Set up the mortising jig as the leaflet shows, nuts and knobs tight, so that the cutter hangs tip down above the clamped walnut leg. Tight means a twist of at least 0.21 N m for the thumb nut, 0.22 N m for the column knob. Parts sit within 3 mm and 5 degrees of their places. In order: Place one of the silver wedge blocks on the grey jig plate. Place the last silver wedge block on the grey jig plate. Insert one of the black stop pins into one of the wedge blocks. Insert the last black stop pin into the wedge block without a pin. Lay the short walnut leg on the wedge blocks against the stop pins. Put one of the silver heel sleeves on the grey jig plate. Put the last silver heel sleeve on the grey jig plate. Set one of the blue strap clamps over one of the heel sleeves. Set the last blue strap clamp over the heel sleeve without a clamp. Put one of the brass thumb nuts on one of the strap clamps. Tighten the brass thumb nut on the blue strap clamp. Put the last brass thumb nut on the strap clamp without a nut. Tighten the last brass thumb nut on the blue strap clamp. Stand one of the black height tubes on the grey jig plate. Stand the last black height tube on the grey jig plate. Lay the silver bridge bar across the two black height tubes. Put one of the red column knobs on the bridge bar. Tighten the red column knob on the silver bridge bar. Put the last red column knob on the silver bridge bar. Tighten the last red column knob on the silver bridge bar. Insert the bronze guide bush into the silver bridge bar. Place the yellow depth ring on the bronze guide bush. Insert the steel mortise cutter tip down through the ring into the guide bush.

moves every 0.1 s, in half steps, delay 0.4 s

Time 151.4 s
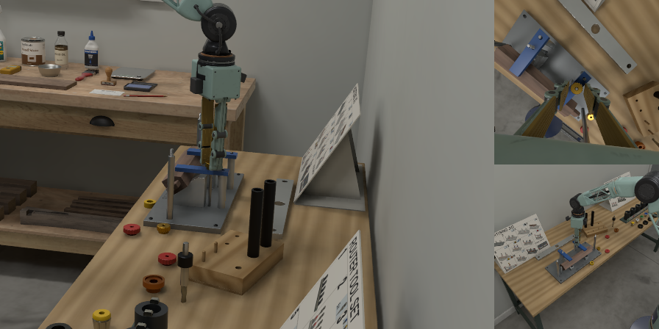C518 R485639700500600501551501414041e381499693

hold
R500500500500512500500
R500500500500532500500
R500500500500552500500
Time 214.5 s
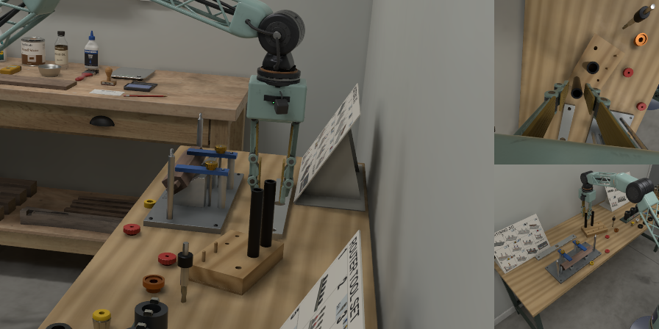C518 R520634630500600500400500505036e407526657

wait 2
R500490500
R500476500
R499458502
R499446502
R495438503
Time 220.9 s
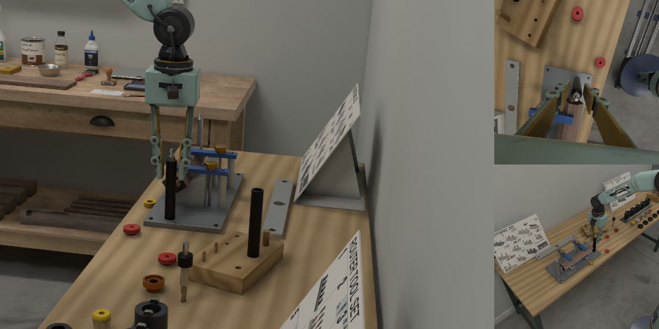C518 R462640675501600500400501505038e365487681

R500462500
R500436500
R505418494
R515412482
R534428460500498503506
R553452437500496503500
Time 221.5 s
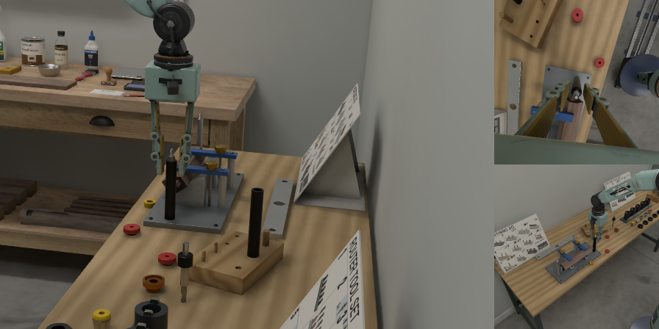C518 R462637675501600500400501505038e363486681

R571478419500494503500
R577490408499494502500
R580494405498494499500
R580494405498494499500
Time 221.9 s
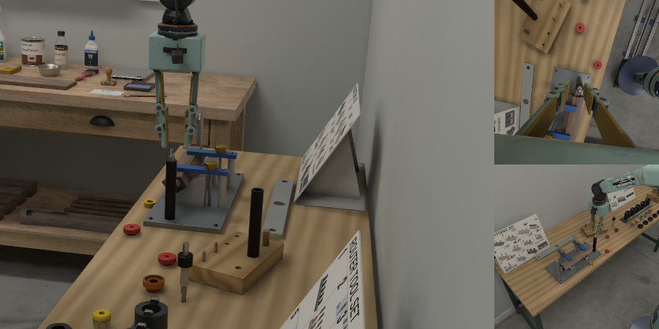C518 R466618671501600500400501505038e358484679

R580494405498494499500
R581496406497494497500
R580496405497494497500
R577496408497494497500
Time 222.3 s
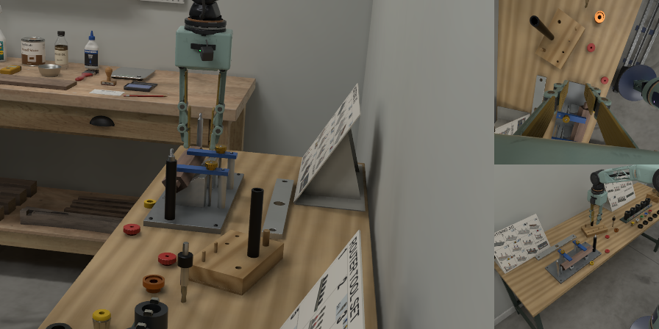C518 R482613652500600501400500500044e371492670

R568498419
R557500436497496497500
R540512453
R524530471
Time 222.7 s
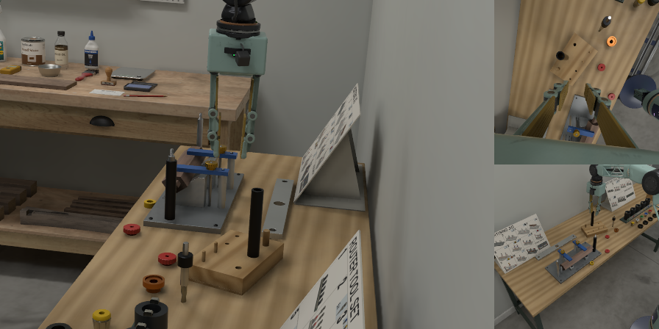C518 R499611632499600502400499495044e387506659

R512534486
R505530497
R500518500
hold
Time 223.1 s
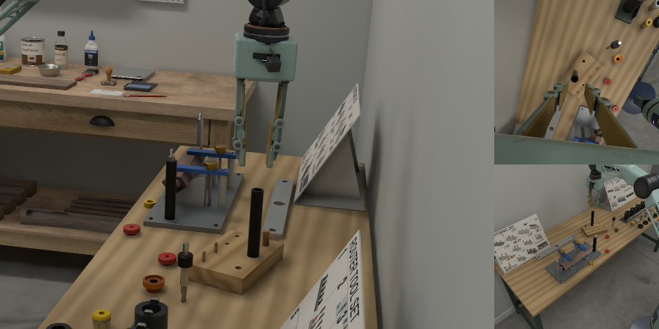C518 R511611618498600502400499493044e399520650

hold
hold
hold
R500512500
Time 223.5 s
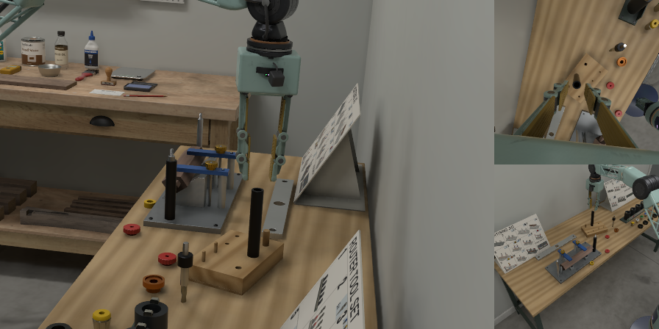C518 R513617616499600501400499493044e401522650

R500524500
R500540500
R500550500
R500554500
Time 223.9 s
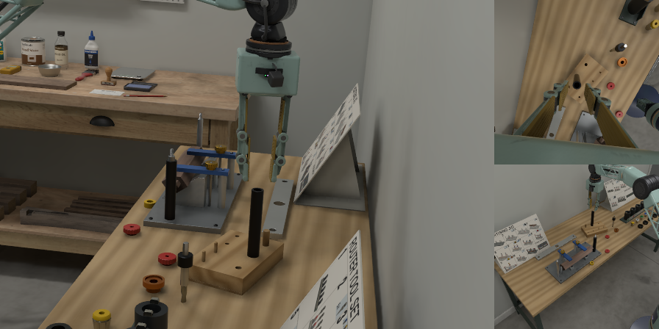C518 R513617616500600500400500493044e400521650

R500550500
R500534500
R500520500
R500508500
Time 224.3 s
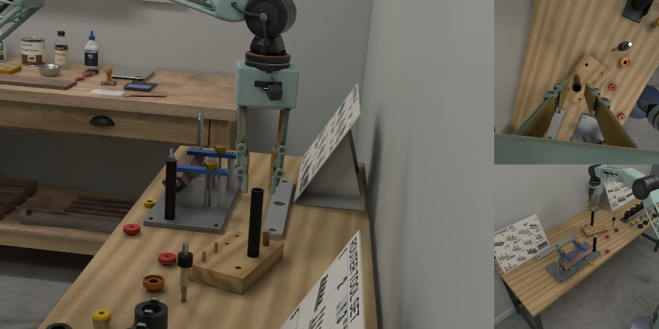C518 R512625616499600500400499493044e401522650

hold
hold
R500500500498500499460
R500500500498500499460
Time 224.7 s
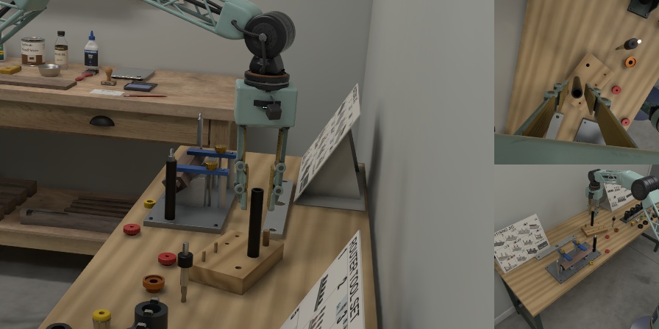C518 R513633616499600500400499493044e403524649

R499500502500500500460
R500500500500500500469
hold
hold
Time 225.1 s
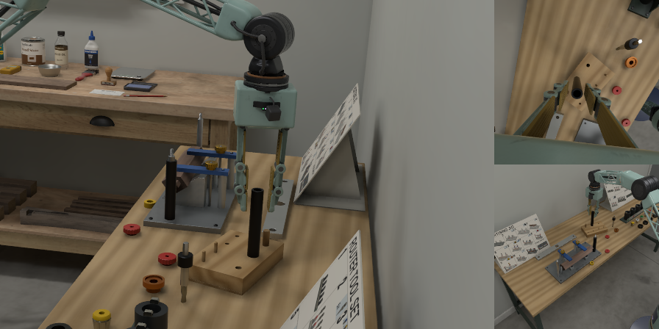C518 R513634616500600500400500493043e402524649

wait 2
R500488500
R500474500
R500454500
R500446503
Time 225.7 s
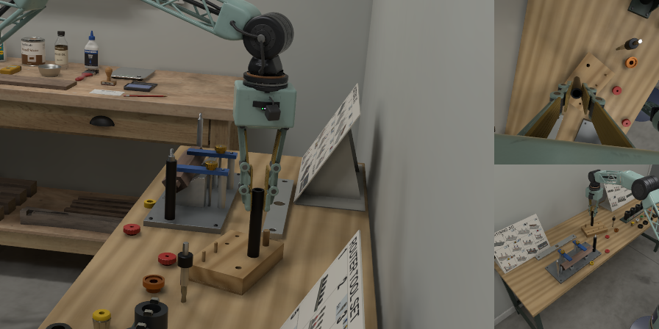C518 R513634616500600500400500493025e402523650

R496448515
R493456530502498501500
R484466560
R477474586500496500500
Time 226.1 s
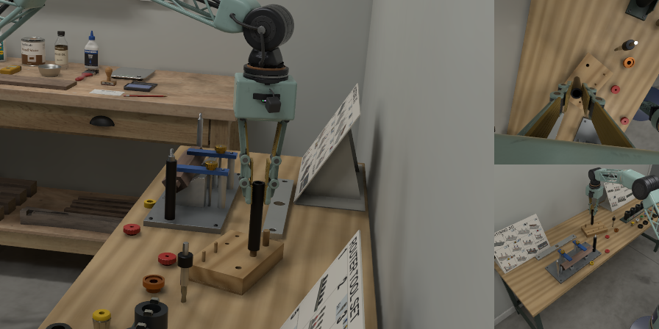C518 R513628616500600500400500493025e401522650

R472472607
R470470616499496502500
R469468620502496504500
R469470620503496503500
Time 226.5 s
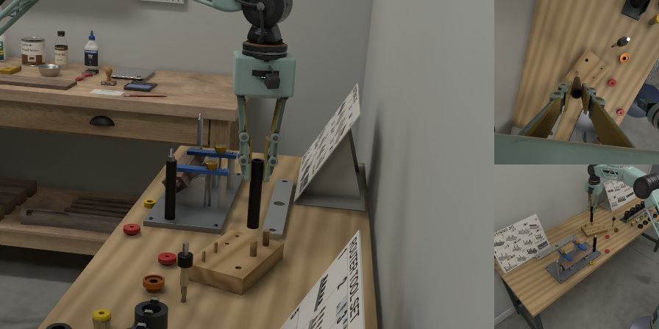C518 R511619623500600501400500492025e398517654

R469470620503496503500
R470470619503496503500
R470470619503496503500
R469470618504496501500
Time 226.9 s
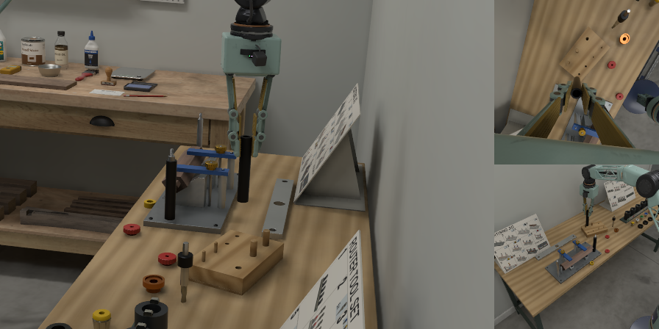C518 R504613648501600498401501489025e389506668

R468470619504496501500
R470470619503496503500
R470470619503496503500
R470470619503496503500
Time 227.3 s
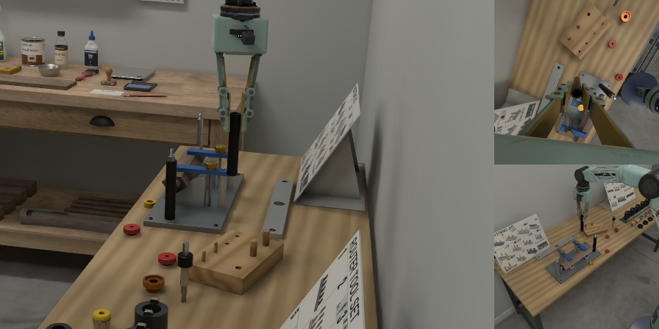C518 R498607671501600498401501486025e381498681

R470470619504496501500
R472472620503496503500
R469472620503496503500
R469470620503496500500
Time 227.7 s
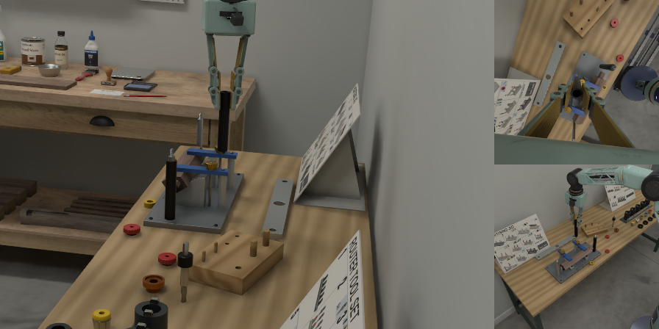C518 R491600701501600499401501483025e374493693

R470470619503496500500
R470472619504496501500
R474476611503496503500
R476476600503496503500
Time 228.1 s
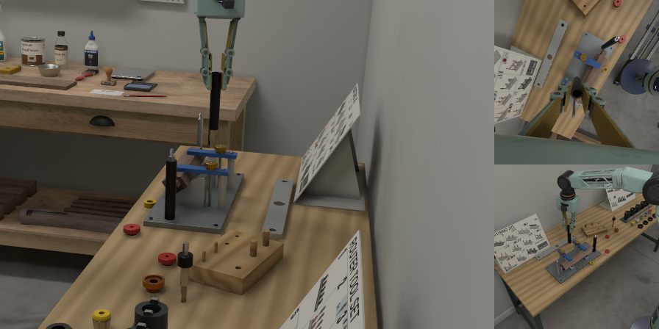C518 R484594727501600499402501480025e369491704

R481484581
R487494559504498501500
R493512533
R497528513
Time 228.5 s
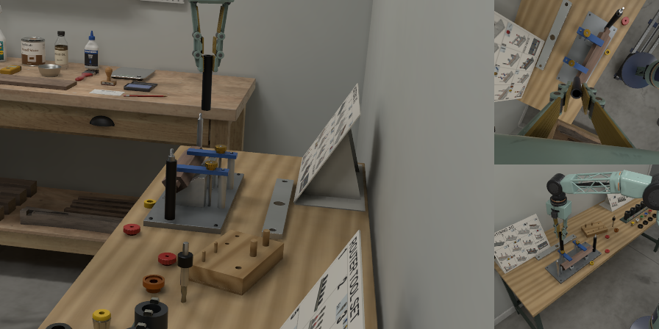C518 R478588750502600499403501478025e365491715

R500526503
R501516498
hold
hold
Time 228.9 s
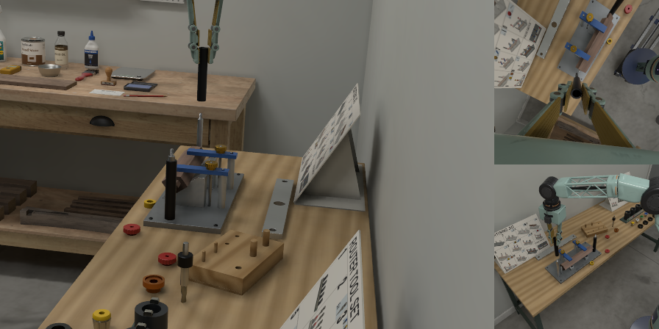C518 R473586767501600499403501476025e364492721

hold
hold
R500510503
R500522503
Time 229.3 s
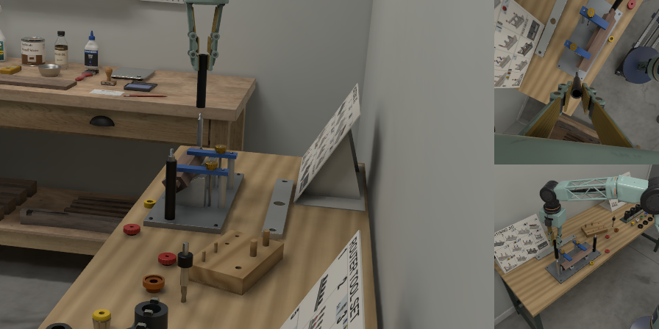C518 R473591767501600500403501476025e365492720

R500530500
R501532498
R500528500
R500522500
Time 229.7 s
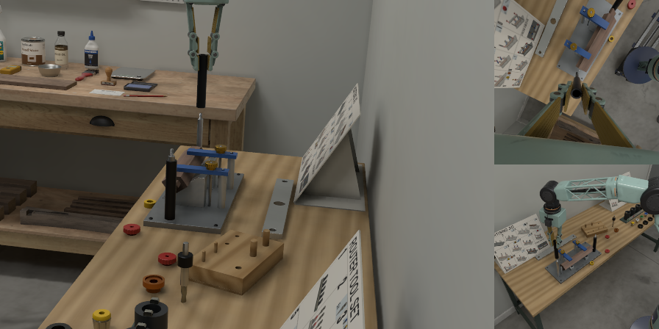C518 R473591767501600500403501476025e365492721

R498516499
R500514500
hold
hold
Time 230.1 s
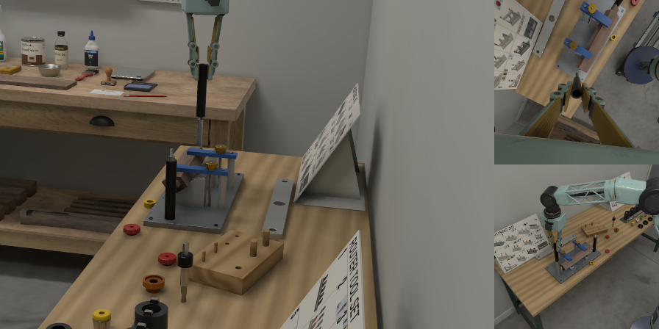C518 R474598767501600500403501476025e366493721

hold
R500512500
R500528500
R500552500
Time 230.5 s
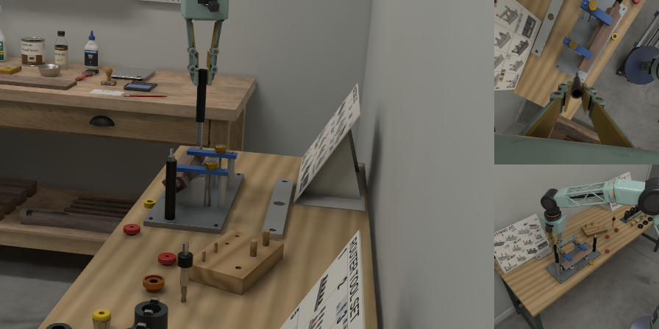C518 R473601767501600500403501476025e366493721

R500570500
R500582500
R500584500
R498584499
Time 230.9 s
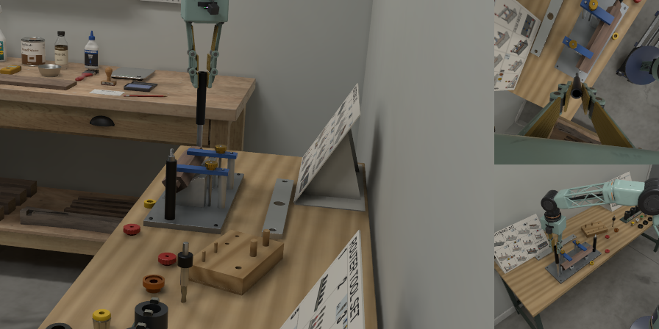C518 R473604767501600500403501476025e367493722

R498582499
R500566500
R500550500
R498534499
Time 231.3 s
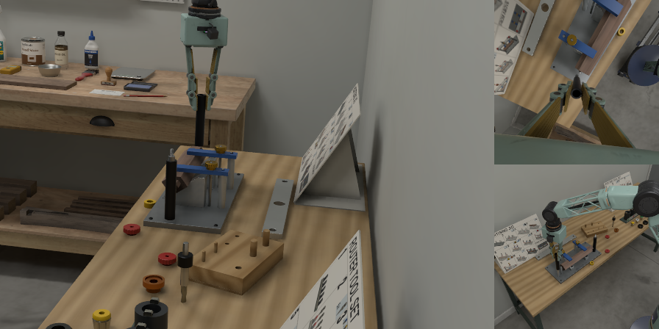C518 R474622767501600500403501476025e371497723

R500520500
R500508500
hold
hold
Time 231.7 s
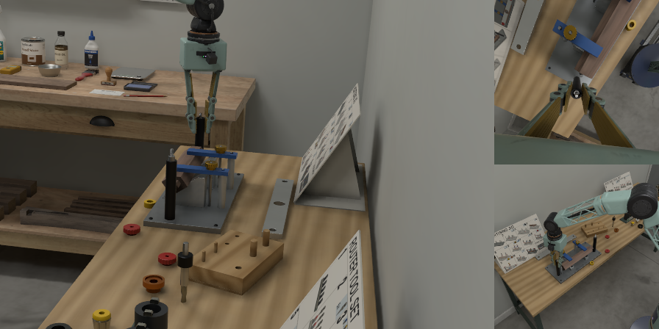C518 R473637767500600500403501476025e376500725

R500504500500500500514
R500504500500500500513
hold
hold
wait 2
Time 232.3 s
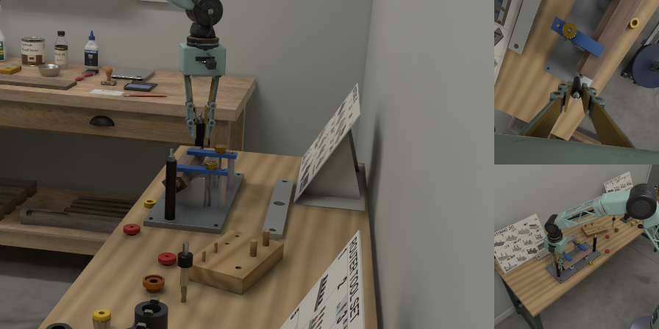C518 R473640767501600500403501476025e376501725

R500494500
R500482500
R500462500
R500438500
R503418497
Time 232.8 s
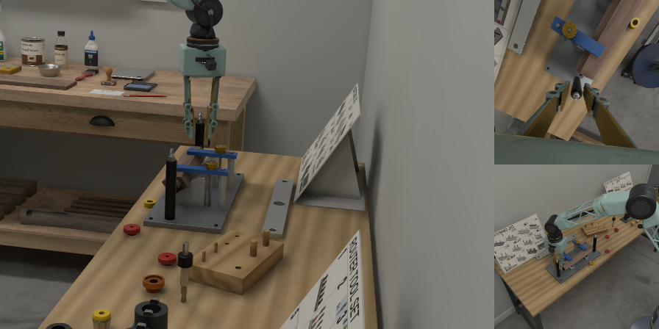C518 R473640767501600500403501476038e376501726

R511410491500502500500
R526426475499504502500
R542454460499508502500
R562494445500512503530
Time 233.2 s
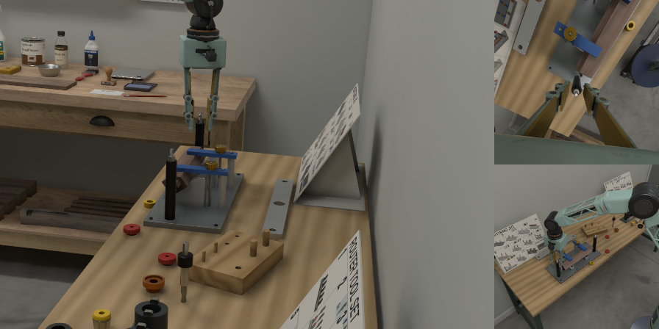C518 R474632767501600501403501476038e373498724

R574524431500514503500
R583544423499514502500
R581550422498514499500
R583552421498516499500
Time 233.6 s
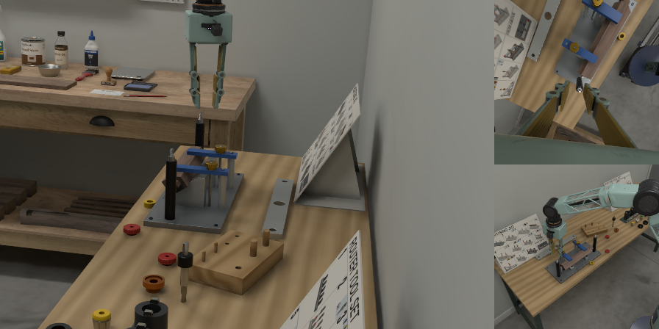C518 R479616762502600500402502479038e372497721

R583552421498516499500
R584554422500516497500
R580552424498514496500
R581554422498514496500
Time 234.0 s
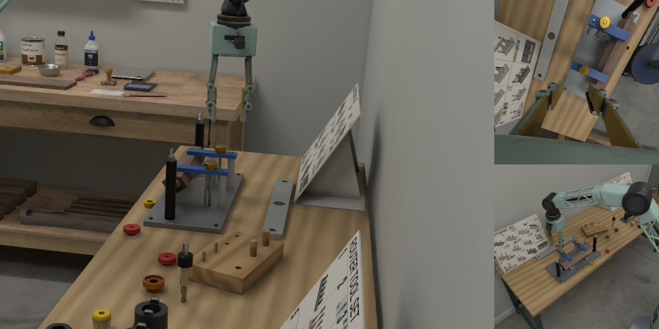C518 R496623747500600501401500489068e386506715

R583558423498516496500
R572566433498514496500
R554578449498510496500
R537582466498506496500
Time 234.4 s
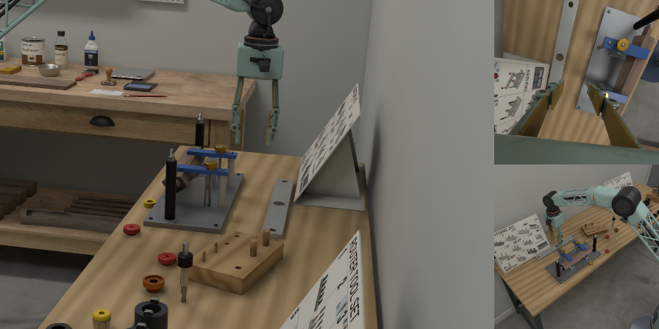C518 R513633730499600501400499501068e402519708

R518574481
R507556495
R500536500
R500522500
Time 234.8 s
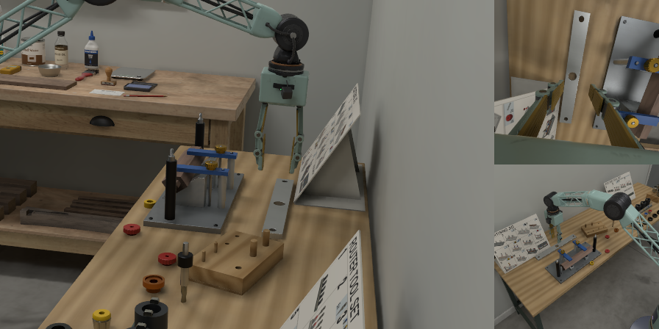C518 R528647716498600501401498511068e416535702

hold
hold
hold
hold
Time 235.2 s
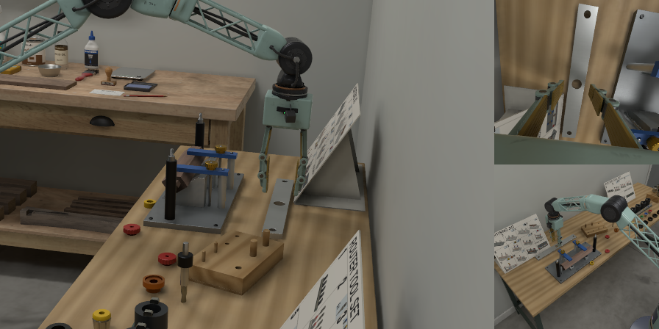C518 R531660714499600500401499512068e419541701

R500512500
R500522500500502500500
R500534500
R500536500
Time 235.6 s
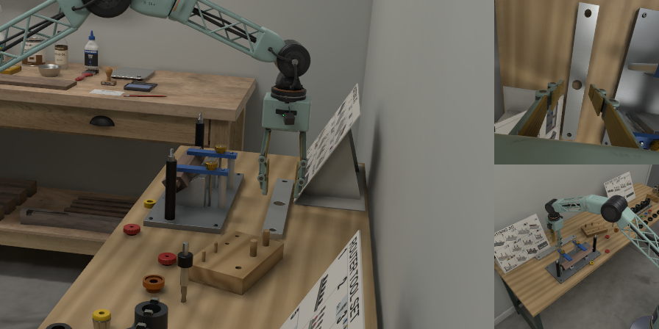C518 R531660714500600500401500512068e419540701

R500530500
R500518500
R500508500
hold
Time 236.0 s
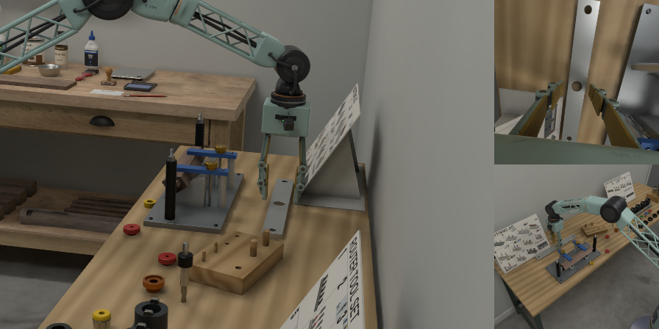C518 R531665714500600500401500513068e420542701

hold
R500500500500500500460
R500500500500500500460
R500500500500500500460
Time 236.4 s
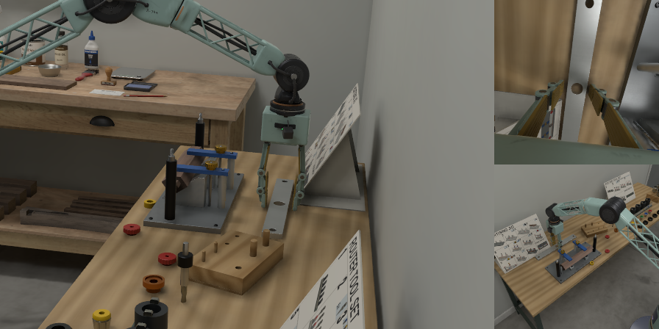C518 R531669714500600500401500513068e421543701

R500500500500500500460
R500500500498500499460
R500500500498500499490
R500500500500500500490
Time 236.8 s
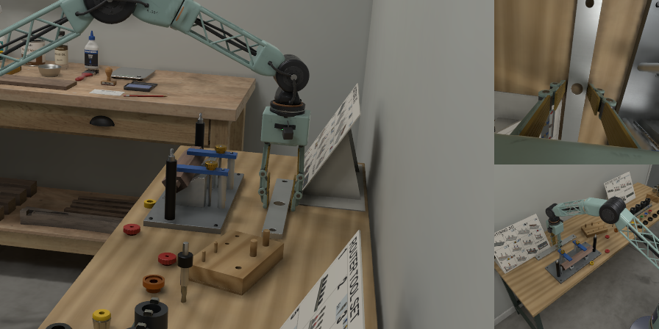C518 R531670714500600500401500513059e421544701

R500500500500500500490
hold
hold
hold
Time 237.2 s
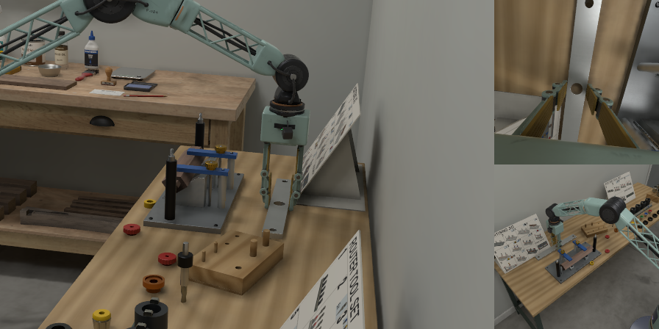C518 R531670714500600500401500512049e421543701

hold
R500488500
R500474500
R494444500
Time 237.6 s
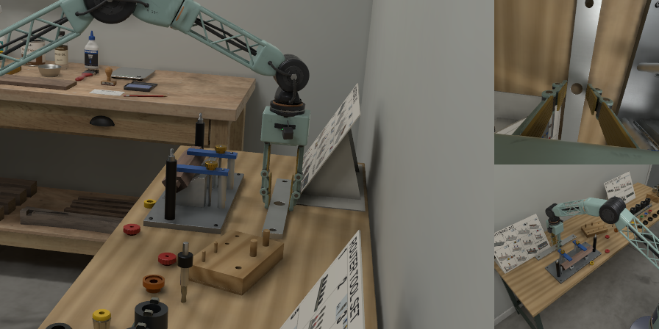C518 R531670714500600500401500512049e421544701

R489420501
R471396504
R452392507
R430400509
R414416512
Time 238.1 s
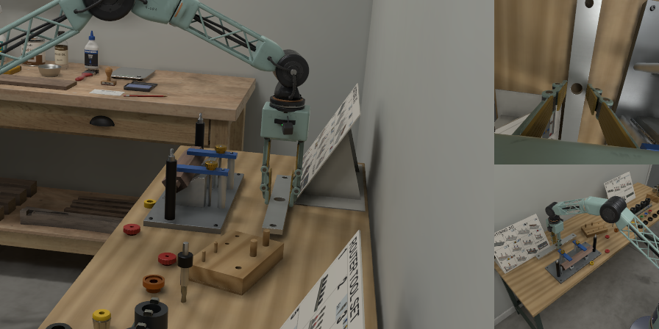C518 R530665714500600500401500512049e419541701

R403426512
R397428513
R396432512
R396432512
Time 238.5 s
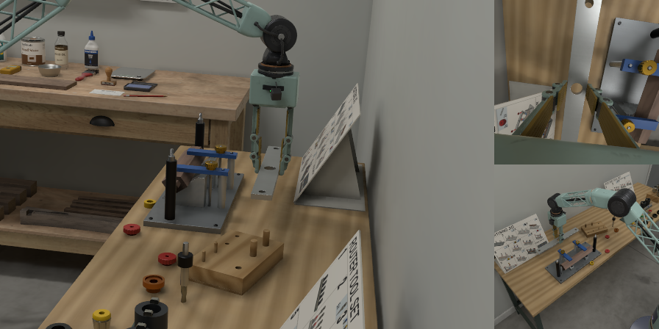C518 R523646715501600500401501513049e407524701

R397434513499500507500
R400436513
R414444512
R427452509
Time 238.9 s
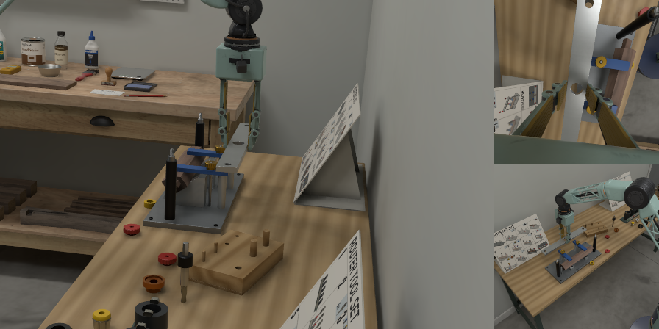C518 R499629718503600500401503513049e387504701

R444466508
R459482505
R480506502
R493522499
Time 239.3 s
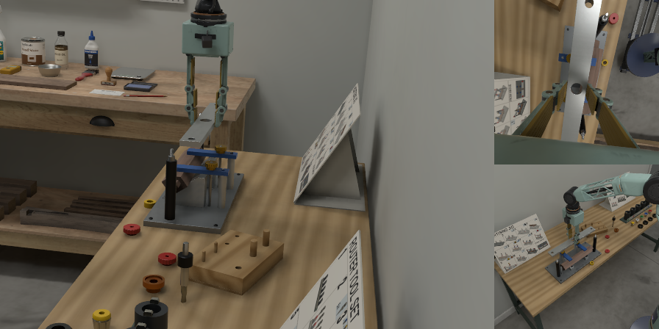C518 R479618720502600499401502513049e367490701

R500524500
R500510500
R500498500
hold
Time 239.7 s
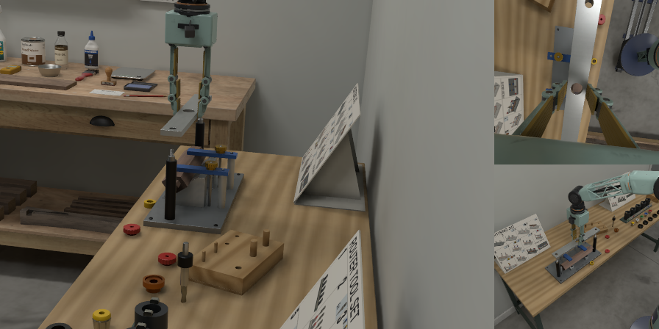C518 R468612722501600499401501513049e360485701

R500496500
hold
hold
R500504500
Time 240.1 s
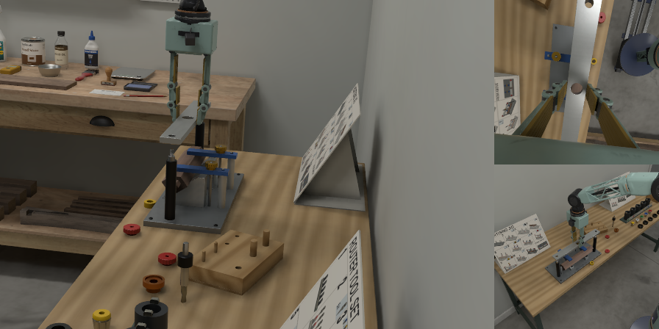C518 R468617721499600499401499513049e361486701

R500514500
R500522500498500499500
R498524499
R498522499
R500520500
R500516500
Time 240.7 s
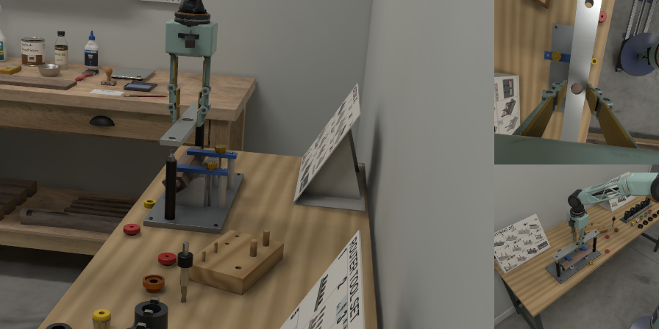C518 R468619722500600500401500513049e362487701

R500514500
R498510499
R498506499
R500502500
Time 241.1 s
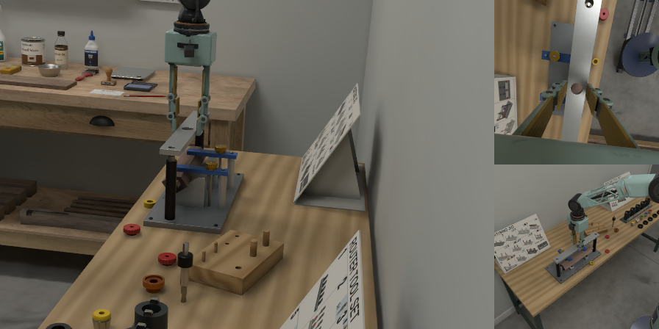C518 R468625721500600499401500513049e364488702

hold
R500500500499500502500
hold
hold
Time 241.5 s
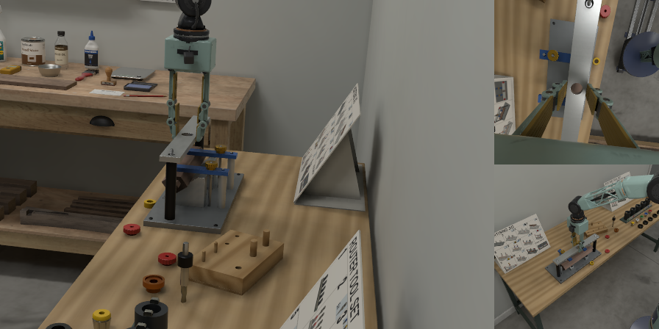C518 R468628721500600499401500513049e365489702

R499504502498500499515
R500504500500500500512
R500504500
hold
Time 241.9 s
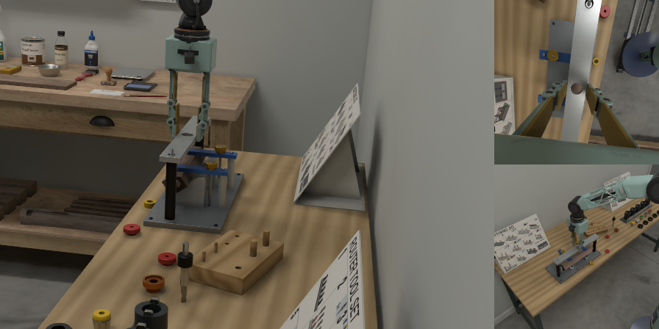C518 R468628721499600499401500513049e366489702

R499496502
R500488500
R500476497
R499458492500496500500
